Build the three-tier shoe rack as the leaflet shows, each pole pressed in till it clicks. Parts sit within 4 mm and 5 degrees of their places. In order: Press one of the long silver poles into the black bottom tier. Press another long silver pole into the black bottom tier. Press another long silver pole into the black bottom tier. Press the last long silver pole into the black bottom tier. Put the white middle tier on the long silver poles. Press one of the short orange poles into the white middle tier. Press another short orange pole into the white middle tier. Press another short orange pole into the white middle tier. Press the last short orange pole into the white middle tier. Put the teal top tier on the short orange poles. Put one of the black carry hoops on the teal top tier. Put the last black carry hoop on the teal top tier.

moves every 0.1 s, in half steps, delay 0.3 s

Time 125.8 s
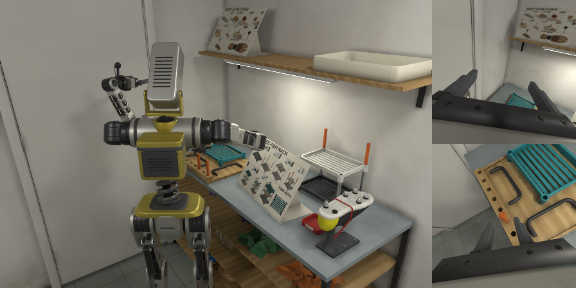C522 R474692680484581557596499527042e549651622 L399584688546507588588507453110e397648644

R490546531
R489548535
R492544532
R492536525
R495522512
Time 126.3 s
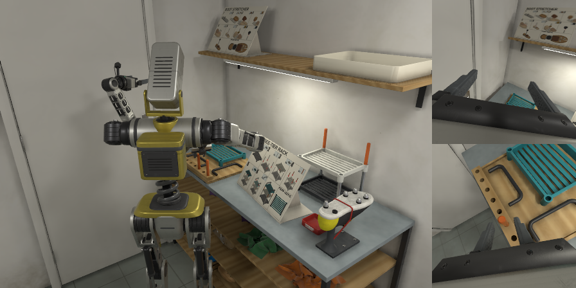C522 R472700685485581556596499527042e545654623 L399584688546507588588507453110e397648644

hold
R500500500
R502498501500500500460
R502500501500500500460
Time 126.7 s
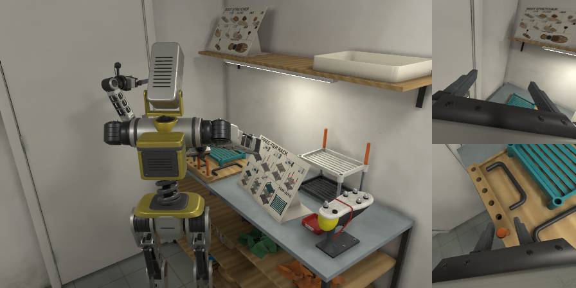C522 R471706690484581557596499527042e542656623 L399584688546507588588507453110e397648644

R500500500500500500472
hold
hold
hold
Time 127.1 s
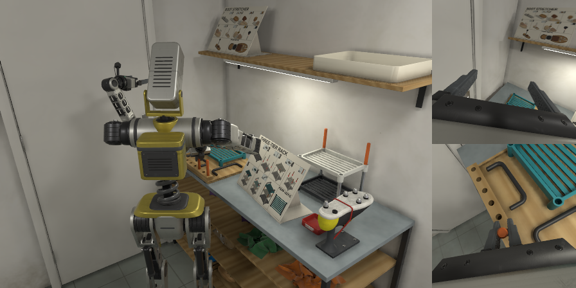C522 R471706690484581557596500527015e543656623 L399584688546507588588507453110e397648644

R500478500
R502456501
R506438499e512470510
R513428497500502500500e518464510
R535422490500504500500e534462497
R558422480500508500500e548462483
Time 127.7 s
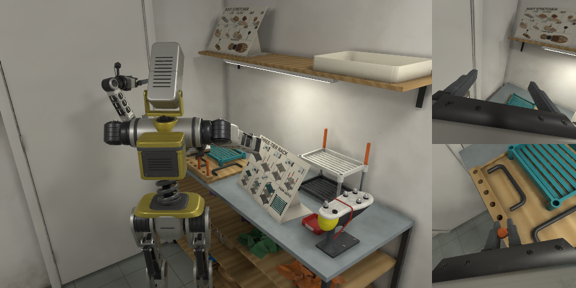C522 R471701690484581556596500527015e543655624 L399584688546507588588507453110e397648644

R576426477500516500500e557462472
R586432475500522500500e558462465
R593438475500524500500
R596440478500528500500
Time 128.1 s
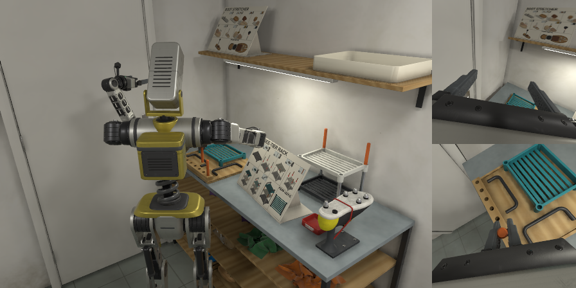C522 R478685687486581557597500524015e550647623 L399584688546507588588507453110e397648644

R596442478500530500500
R596444478500528500500
R599444478500528500500
R599442478498530499500
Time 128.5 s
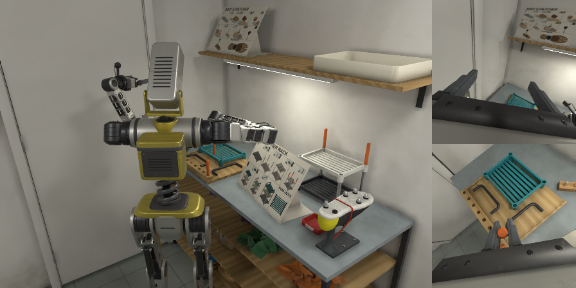C522 R497672682496581559600500507015e562639615 L399584688546507588588507453110e397648644

R597442474498530499500
R595444469500528500500
R593444463500528500500
R591444459500530500500
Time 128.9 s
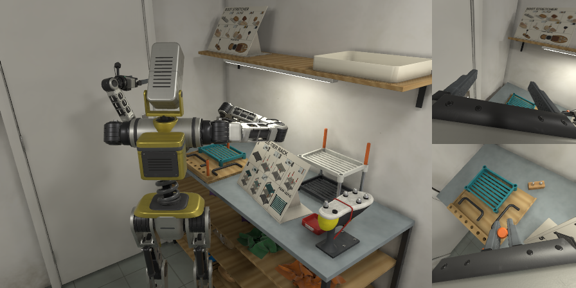C522 R518659677508581558599500486015e571631604 L399584688546507588588507453110e397648644

R589446454500530500500
R589450449498528499500
R588454443498528499500
R589458439500528500500
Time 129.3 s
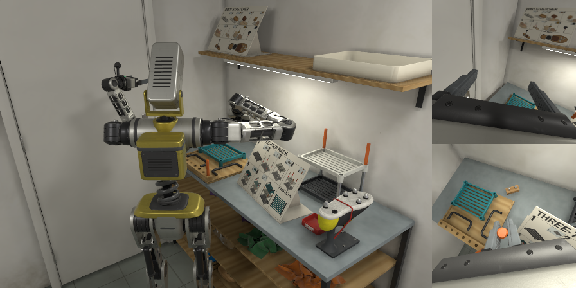C522 R538647669520581555594500465015e576624591 L399584688546507588588507453110e397648644

R587464435500528500500
R586468431500530500500
R584476427500530500500e490478411
R585484422500528500500e483486411
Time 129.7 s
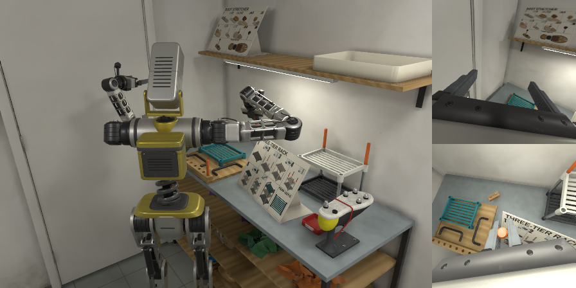C522 R557637657531581550584500446015e579617574 L399584688546507588588507453110e397648644

R585492422500528500500
R585496422498528499500
R586502423498530499500
R588506425500530500500
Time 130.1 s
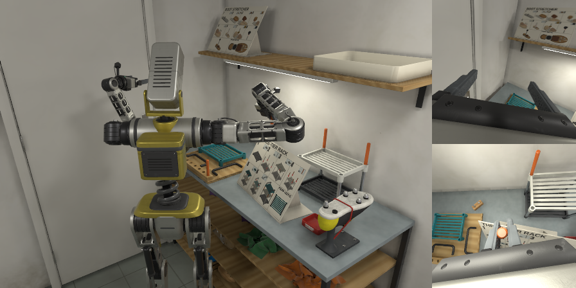C522 R575632641541581542571501430015e577612555 L399584688546507588588507453110e397648644

R590510429500528500500
R591514430500528500500e476500457
R590518432498528499500e480500465
R590520432498528499500e483500473
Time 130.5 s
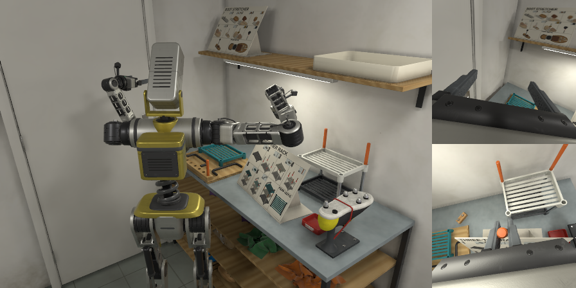C522 R594632625549581532555500416015e570609538 L399584688546507588588507453110e397648644

R589524433500530500500e488500483
R589526433500530500500
R587528432500528500500
R584532432500526497500
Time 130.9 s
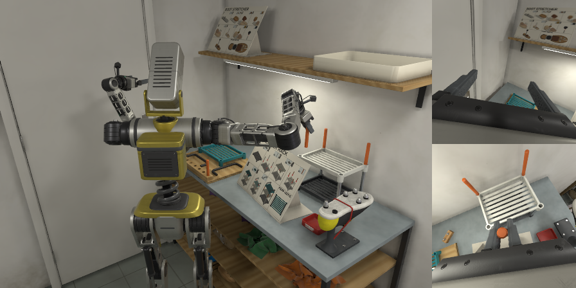C522 R615636608555581520534500406015e565609529 L399584688546507588588507453110e397648644

R582536432500520497500
R576542436500516500500
R562546447500510500500
R542546465
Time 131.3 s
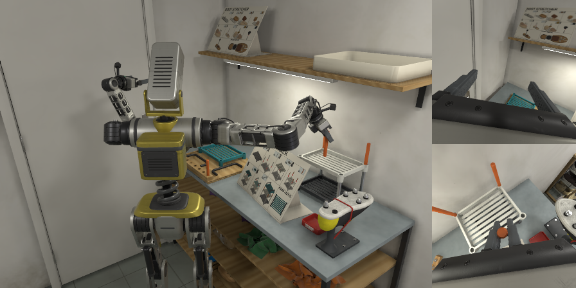C522 R632642595558581510516500401015e564609528 L399584688546507588588507453110e397648644

R520532482
R505518494
R500508500
R499504502
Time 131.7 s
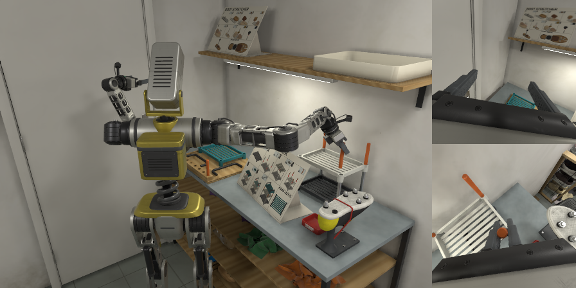C522 R645652584558581505508500400015e564611528 L399584688546507588588507453110e397648644

hold
hold
hold
R500502500
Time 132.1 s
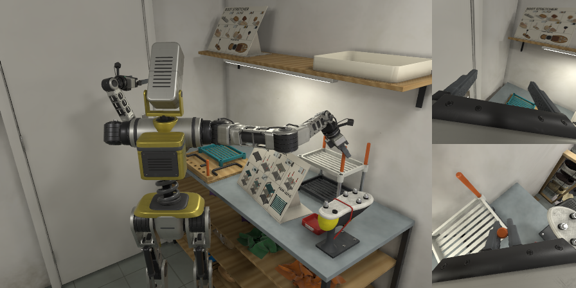C522 R646654583559581505509500400015e564611527 L399584688546507588588507453110e397648644

R500506500
R500510500
R499510502
R499510502
R500510500
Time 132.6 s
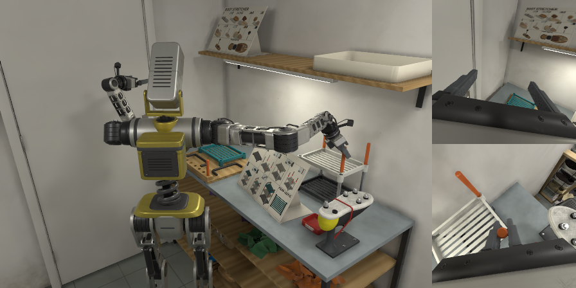C522 R646655583559581505509500400015e564611527 L399584688546507588588507453110e397648644

R500510500
R500510500
R500510500e502508501
R500510500e502508501
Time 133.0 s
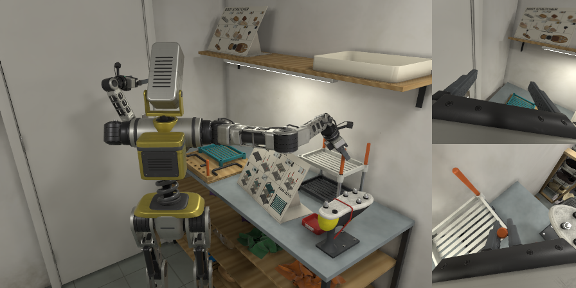C522 R645657583559581505509500400015e564612527 L399584688546507588588507453110e397648644

R500510500e502504501
R500510500e502502501
R499510502e502502501
R499510502e502504501
